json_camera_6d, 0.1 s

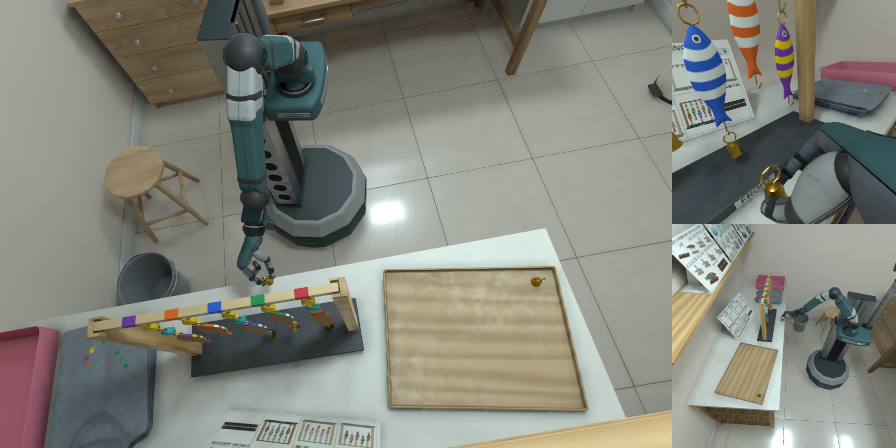R -204 159 1083, 51 77 38, -80 59 -13, 9, tips 15 29 124, 15 60 126, 6 45 63. Base. Camera 1908, -10 -40 -91
{"arm": {"position": [-0.204, 0.159, 1.083], "rotation": [0.326, 0.239, -0.915, -0.796, 0.591, -0.129], "gripper": 0.009, "thumb": [0.015, 0.029, 0.124], "index": [0.015, 0.060, 0.126], "middle": [0.006, 0.045, 0.063]}, "base": [0.000, 0.000, 0.000]}

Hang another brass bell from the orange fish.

{"arm": {"position": [-0.207, 0.161, 1.080], "rotation": [0.323, 0.244, -0.914, -0.798, 0.589, -0.125], "gripper": 0.000, "thumb": [0.016, 0.038, 0.122], "index": [0.017, 0.052, 0.123], "middle": [0.006, 0.045, 0.063]}, "base": [0.000, 0.000, 0.000]}
